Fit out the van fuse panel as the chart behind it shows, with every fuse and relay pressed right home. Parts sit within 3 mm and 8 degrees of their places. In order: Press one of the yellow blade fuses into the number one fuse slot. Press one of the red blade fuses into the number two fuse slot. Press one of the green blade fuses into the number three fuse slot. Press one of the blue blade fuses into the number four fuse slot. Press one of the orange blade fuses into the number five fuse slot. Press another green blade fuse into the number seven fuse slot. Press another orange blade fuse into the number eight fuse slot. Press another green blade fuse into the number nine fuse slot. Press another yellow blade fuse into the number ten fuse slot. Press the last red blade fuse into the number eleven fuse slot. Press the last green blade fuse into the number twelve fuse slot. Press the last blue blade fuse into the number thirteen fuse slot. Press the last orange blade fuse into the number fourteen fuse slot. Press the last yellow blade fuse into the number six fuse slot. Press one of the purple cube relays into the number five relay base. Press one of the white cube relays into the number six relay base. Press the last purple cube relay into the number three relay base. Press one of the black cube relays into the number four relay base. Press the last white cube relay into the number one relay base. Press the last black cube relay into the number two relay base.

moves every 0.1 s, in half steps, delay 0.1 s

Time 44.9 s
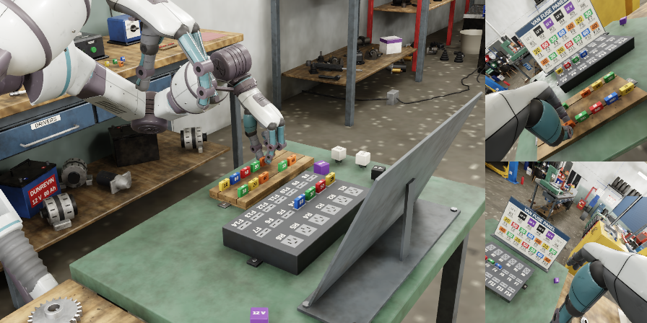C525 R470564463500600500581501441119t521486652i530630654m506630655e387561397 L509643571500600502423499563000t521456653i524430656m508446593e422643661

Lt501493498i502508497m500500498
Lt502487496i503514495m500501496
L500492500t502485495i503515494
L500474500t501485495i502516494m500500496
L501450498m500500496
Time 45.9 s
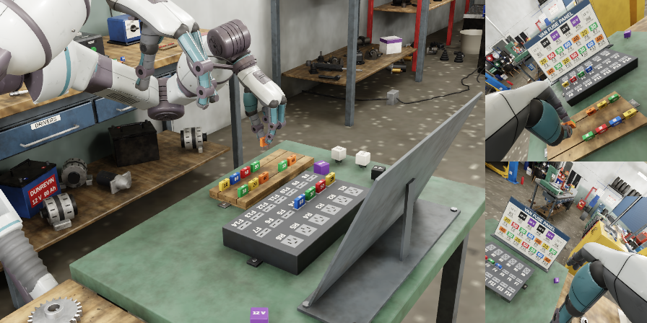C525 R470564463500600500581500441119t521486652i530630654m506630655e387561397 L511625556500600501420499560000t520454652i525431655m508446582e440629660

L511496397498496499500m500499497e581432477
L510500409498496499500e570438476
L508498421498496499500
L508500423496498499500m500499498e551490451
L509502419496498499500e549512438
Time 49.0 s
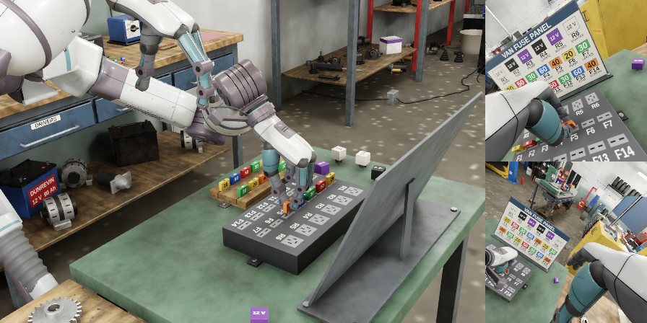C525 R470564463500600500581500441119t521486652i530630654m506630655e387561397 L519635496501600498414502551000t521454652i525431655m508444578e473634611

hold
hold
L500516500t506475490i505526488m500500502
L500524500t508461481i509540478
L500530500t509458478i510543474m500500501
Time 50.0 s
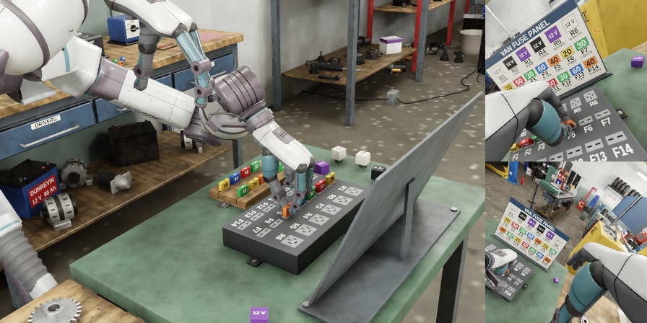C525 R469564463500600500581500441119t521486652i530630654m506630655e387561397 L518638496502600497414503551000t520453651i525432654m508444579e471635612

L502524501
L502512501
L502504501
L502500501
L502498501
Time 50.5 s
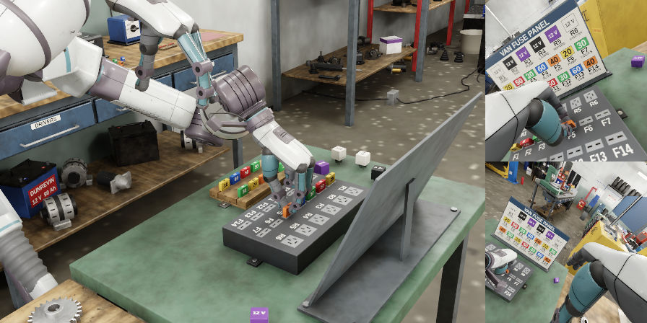C525 R470564463500600500581501441119t521486652i530630654m506630655e387561397 L519638496501600498414502551000t520453652i525432654m508444579e472635611

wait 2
L502500501t505467486i507534483
L502502501t501488497i502512496
Lt500501500i500499500
L502498501
L502484501t500500499
L499468504500502500500t500500499i500500499
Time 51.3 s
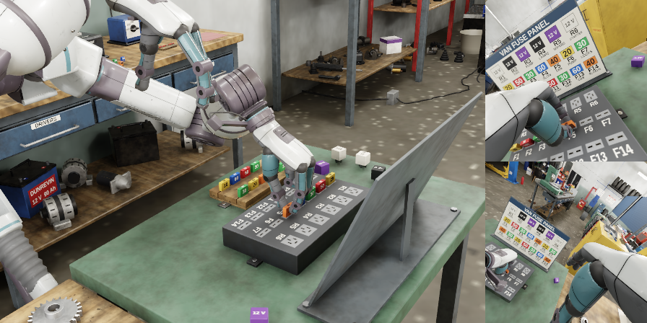C525 R470564463500600500581501441119t521486652i530630654m506630655e387561397 L519637496501600498414502551000t520456652i524430655m508444579e472634611

L488460517t500501499i499497499
L476464536502504501500t500505500i499493500m500501503
L461478559502506501500t501505501i499493501m500502505
L451492577502508501500t501504502i499495501m500501509e476474589
L446502584502508501500m500500508e467470605
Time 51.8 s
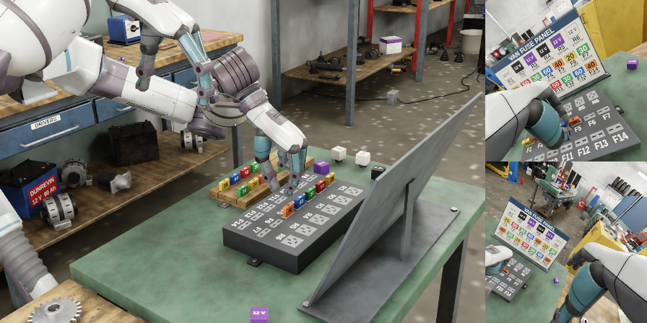C525 R470564463500600500581501441119t521486652i530630654m506630655e387561397 L513629505501600499416501554005t521460652i524424655m509446583e470630622

L446502586501508503500
L445504581503508503500m500500503
L448506578503508503500m500500503
L456522566504508501500
L467540551502506501500m500500502
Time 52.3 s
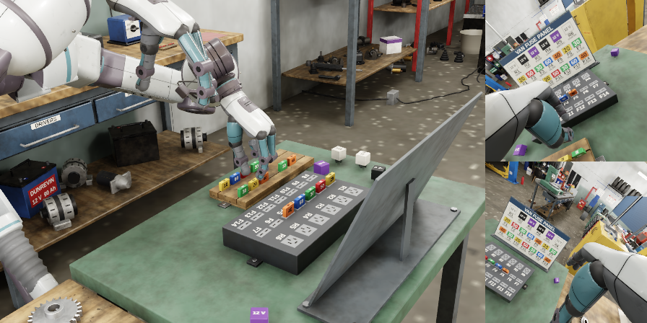C525 R470564463500600500581501441119t521486652i530630654m506630655e387561397 L499630526501600500420500560007t521461653i523422655m509446591e459619649

L480546529501504503500
L494542511m500500501
L500536500
L500530500
L500520500500502500500
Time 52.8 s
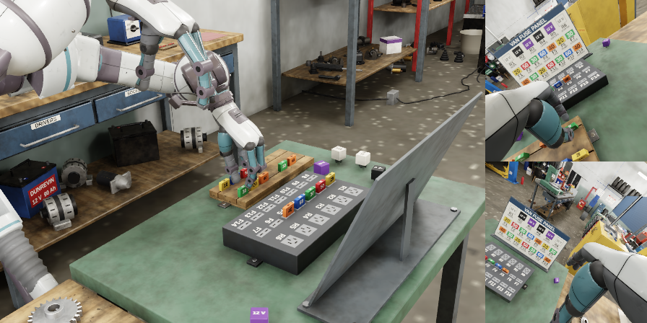C525 R470564463500600500581501441119t521486652i530630654m506630655e387561397 L495641531500600501422499562007t521461653i523422655m509446593e453619656

L500514500
hold
hold
L500500500
hold
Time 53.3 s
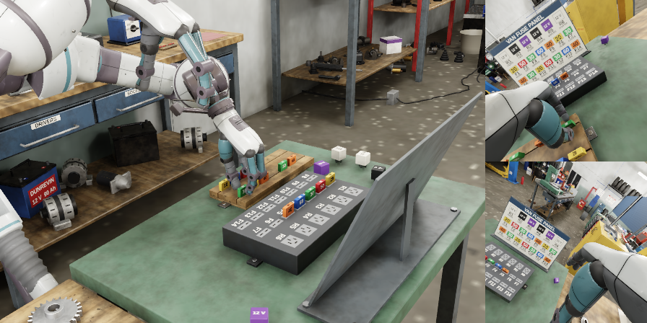C525 R470564463500600500581501441119t521486652i530630654m506630655e387561397 L495643531500600501422499563007t521461653i523422655m509446593e452619656

Lt500498500i500501500
L502500501t500495500i500505500
Lt500494500
Lt500495500i501506500
Lt500495500i501506500
Lt500495500i501506500
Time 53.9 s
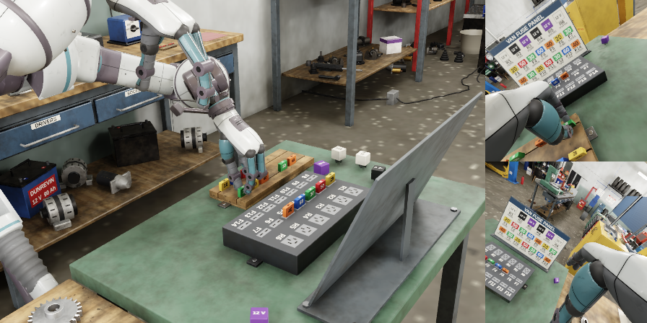C525 R470564463500600500581501441119t521486652i530630654m506630655e387561397 L495643531500600501422499563000t521456654i524428655m509446593e452619656

Lt501496498i501504498
Lt501490496i501510496m500500496
L500500500t502484494i503515494
L500486500i503515494m500500496
L500468500t502484495i503516494m500500496
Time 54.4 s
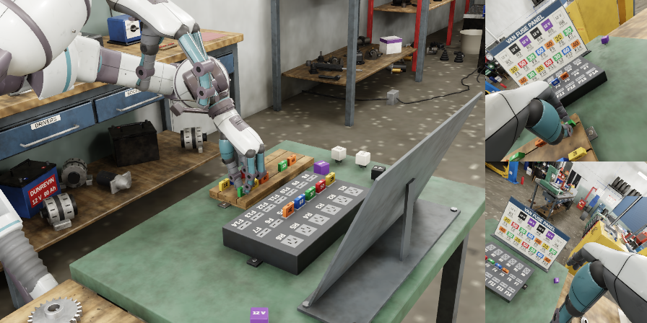C525 R470564463500600500581501441119t521486652i530630654m506630655e387561397 L495642531500600501422499563000t522454653i525430655m509446589e452619656

L501446498500498500500m500500496
L500434492500496500500m500500496
L504438474500496500500m500500496e538520445
L509450452500496500500e547542418
L513464433500494500500m500500496e555544400
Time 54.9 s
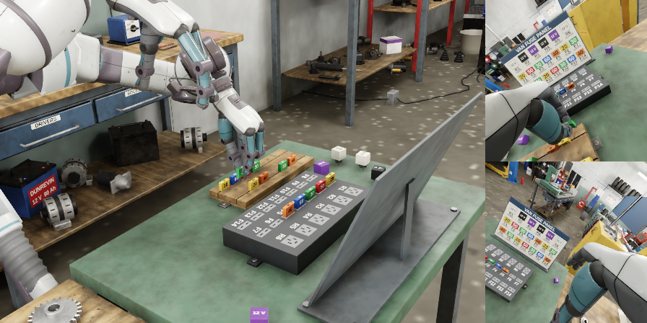C525 R470564463500600500581500441119t521486652i530630654m506630655e387561397 L496627525500600501420500560000t521453653i525430655m509446582e461621646

L516480415501494498500e556542388
L516494402498494499500
L517500398498494499500m500499498
L519500399499494497500
L519500399499494497500
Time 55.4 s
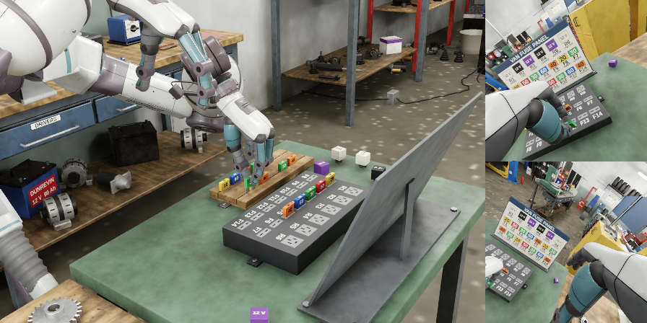C525 R470564463499600500581501441119t521486652i530630654m506630655e387561397 L501625502500600500417500556000t521453653i525430655m509445579e473630615

L516500402499494497500
L515504412499494497500
L511510430499494497500t504485495
L508518454
L505524477498498499500
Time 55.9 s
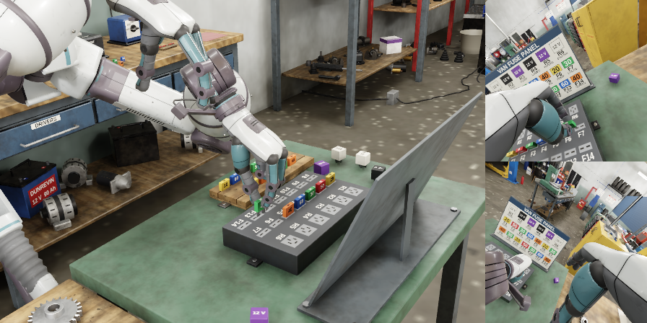C525 R470564463500600500581501441119t521486652i530630654m506630655e387561397 L505627481501600500414501552000t521453653i525430655m509444579e477634593

L503526490
L501524498
L499518502
L500510500
L500504500
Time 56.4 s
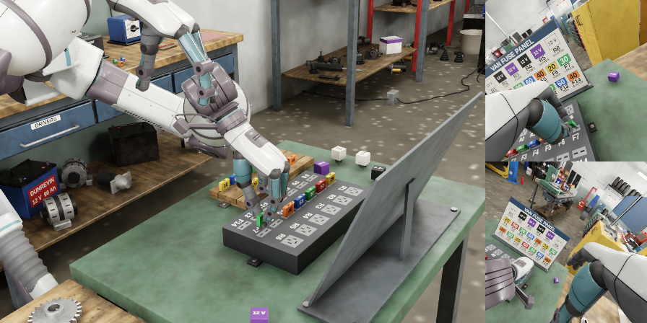C525 R470564463500600500581501441119t521486652i530630654m506630655e387561397 L505632480501600499414502551000t521453653i525430655m509444579e476636593

L500502500
hold
hold
L500504500501498498500
L500506500
L500508500501498498500t505484495i502515495
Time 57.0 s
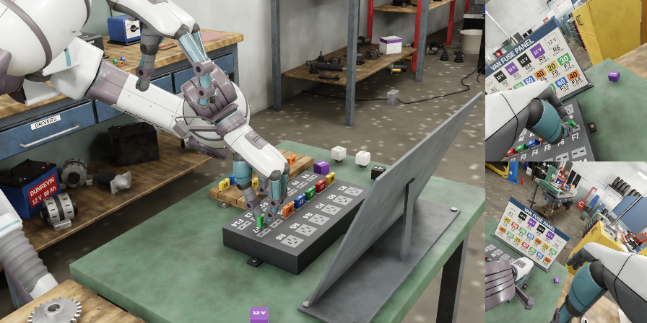C525 R470564463500600500581501441119t521486652i530630654m506630655e387561397 L505633480502600499414502550000t521453653i525430655m509444579e475636593

L502508501
L503508499
L504508499
L500510500
L497510501
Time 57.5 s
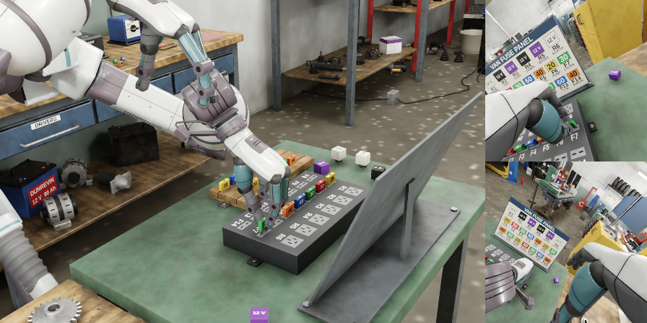C525 R470564463500600500581500441119t521486652i530630654m506630655e387561397 L505635480503600499413503550000t522453653i525430655m509444579e475637594

hold
L500508500
hold
hold
L500516500t506474489i504527488m500500501
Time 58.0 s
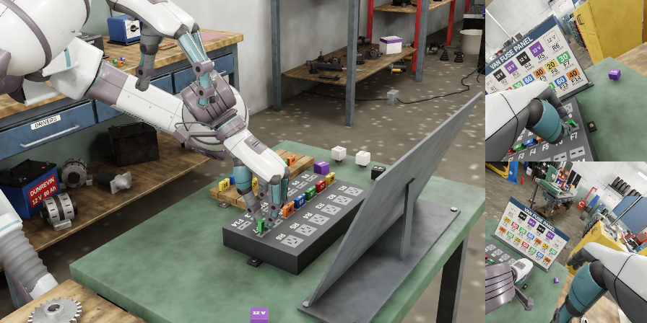C525 R470564463500600500581500441119t521486652i530630654m506630655e387561397 L505635480503600499413503550000t522453653i525430655m509444579e475637594

L500524500t508460479i508540477
L500528500t509457477i509543474
L500530500
L502536501t507458477m500500499
L502542501
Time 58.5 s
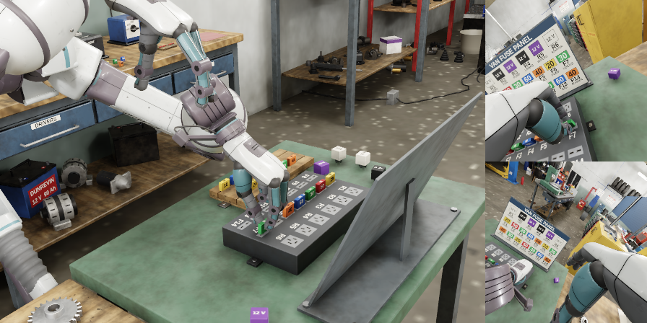C525 R469564463500600500581500441119t521486652i530630654m506630655e387561397 L505638480504600499414504550000t521452652i524430655m509444579e474639595

L502536501
L502534501
L502522501
L504510501e504494501
L502504501
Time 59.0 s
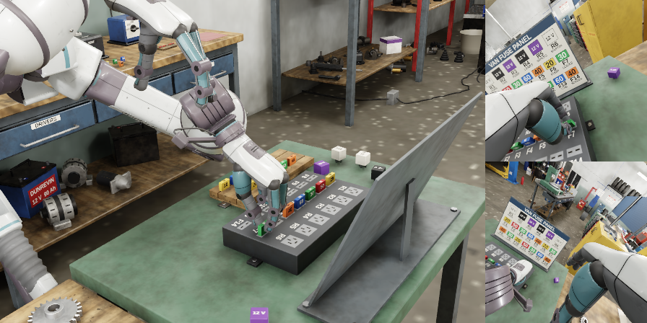C525 R470564463500600500581500441119t521486652i530630654m506630655e387561397 L505638480504600499413504550000t520451652i524430655m509444579e474638595

L502498501
hold
L502498501
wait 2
Lt503477491i504524490
L501500503t500499500i500501500
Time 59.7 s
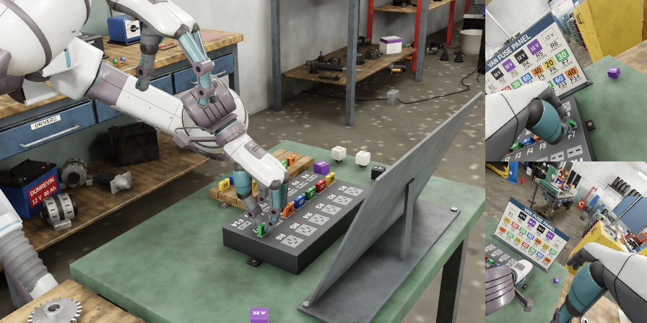C525 R470564463500600500581501441119t521486652i530630654m506630655e387561397 L505638480503600500413503550000t521452652i527430655m509445579e474638595

Lt499501500i499499500
L501496498
L503480499t499500499i499500499
L503464505t500500499i499500499
L507458525500502500500t500504499i498495499m500500501
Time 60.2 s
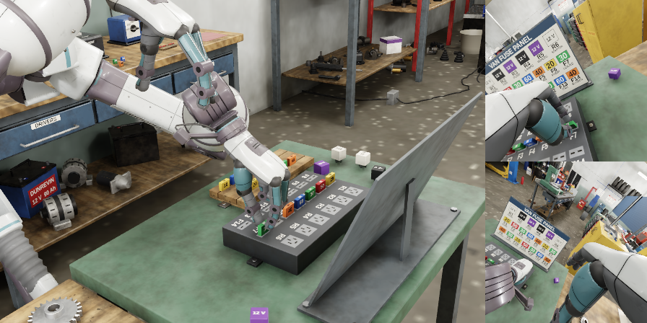C525 R470564463500600500581501441119t521486652i530630654m506630655e387561397 L506634480503600499413503550000t521454652i525429655m509445579e475636594

L511466552t500507500i498494500m500501507
L517482579499504502500t501507501m500501505
L523496595501506503500m500501508
L526502605m500499505e480470615
L526502605502504501500m500499505
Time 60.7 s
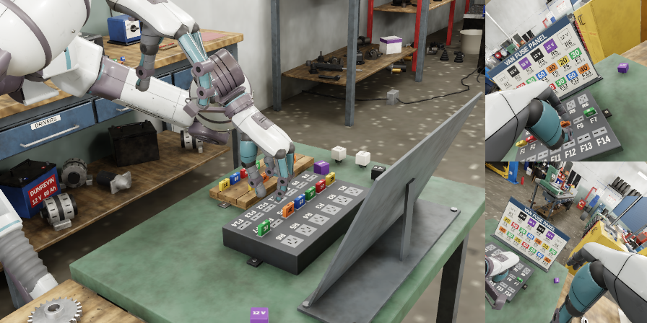C525 R470564463500600500581500441119t521486652i530630654m506630655e387561397 L511629504502600500415502553007t521462653i524423655m509445588e473631614

L526502605499504502500m500500503
L526502605499506502500m500500503
L527502607
L526502605502504501500m500500502
L523502593502504501500m500500502
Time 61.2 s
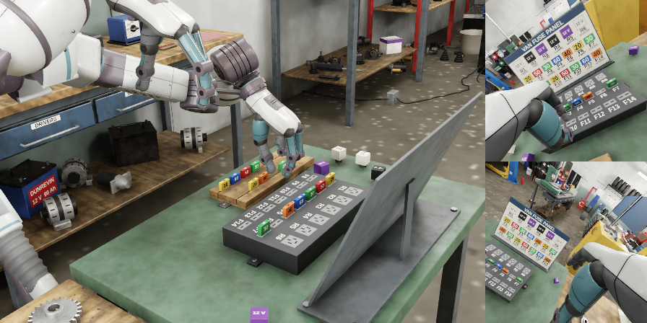C525 R470564463500600500581500441119t521486652i530630654m506630655e387561397 L517629531502600500418501557007t521462653i524423655m509445592e463618646

L520502582501504503500
L520502576e457480558
L521502580502502501500e449542530
L522504591502504501500e443572516
L523504600502504501500e442558519
